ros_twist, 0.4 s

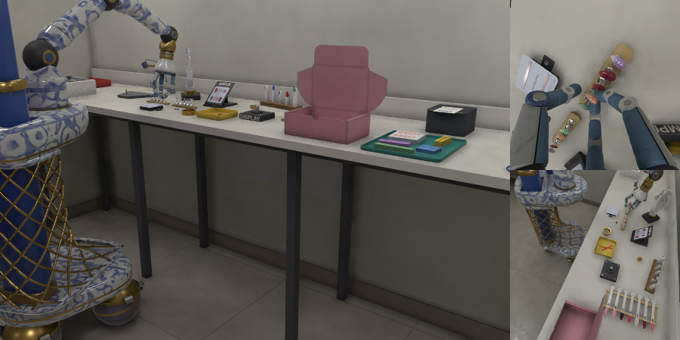R 516 -222 838, -23 9 -97, 90 -35 -25, 16, tips 0 -32 146, 7 4 147, -7 4 147. Base. Camera -1387 -1100 1153, 92 23 -30, 24 -97 -1

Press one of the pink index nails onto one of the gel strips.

twist: {linear: {x: 0.006, y: -0.003, z: -0.001}, angular: {x: 0.02, y: 0.01, z: 0.00}}
gripper: {position: 0.014}
thumb: {thumb_x: 0.000, thumb_y: 0.000, thumb_z: 0.000}
index: {index_x: 0.000, index_y: 0.000, index_z: 0.000}
middle: {middle_x: 0.000, middle_y: 0.000, middle_z: 0.000}
cmd_vel: {linear: {x: 0.000, y: 0.000}, angular: {z: 0.000}}
